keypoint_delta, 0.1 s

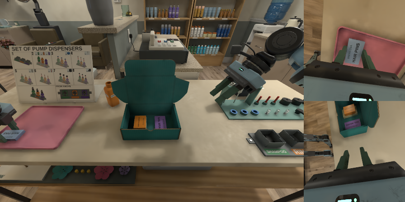R 234 252 346, -58 82 -1, -1 0 100, 34. L -578 401 292, -17 98 1, -3 -1 100, 44. Base. Camera 1221, 0 62 78, 100 0 0

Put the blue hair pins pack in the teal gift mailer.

R500500500500500504500500495 L509481500502500497498500506
